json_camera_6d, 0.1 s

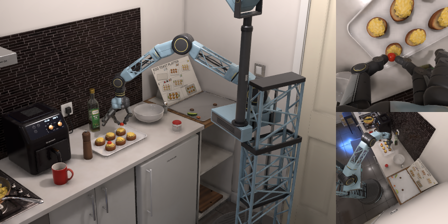R -297 60 2866, 0 91 42, -98 8 -17, 17, tips 0 -22 176, 30 114 165, 0 18 178, -30 113 167. Camera 1354, 0 -91 -42
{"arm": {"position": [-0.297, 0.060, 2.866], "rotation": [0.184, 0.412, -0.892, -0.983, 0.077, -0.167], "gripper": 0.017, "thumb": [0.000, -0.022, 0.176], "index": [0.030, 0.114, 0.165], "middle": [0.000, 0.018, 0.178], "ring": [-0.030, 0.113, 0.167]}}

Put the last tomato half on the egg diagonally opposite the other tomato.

{"arm": {"position": [-0.304, 0.073, 2.869], "rotation": [0.184, 0.414, -0.891, -0.983, 0.070, -0.171], "gripper": 0.002, "thumb": [0.000, -0.020, 0.176], "index": [0.030, 0.114, 0.165], "middle": [0.000, 0.014, 0.177], "ring": [-0.030, 0.118, 0.162]}}
